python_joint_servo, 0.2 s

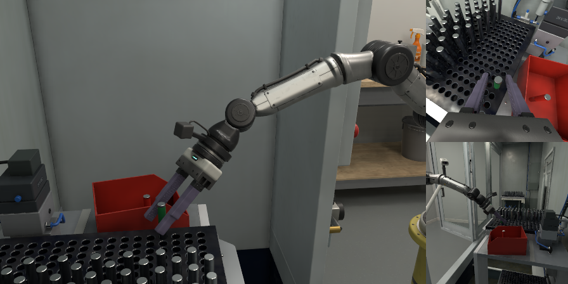R joints -6 31 13 68 32 26 138, 680 124 1039, 66 30 -69, 41 -91 0, 40. Camera 645 735 1431, -10 -92 -37, -99 11 0
arm.servo_j([-0.099, 0.550, 0.224, 1.193, 0.561, 0.457, 2.401])
arm.gripper.move(0.040)

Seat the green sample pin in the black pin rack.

arm.servo_j([-0.100, 0.554, 0.226, 1.191, 0.568, 0.450, 2.396])
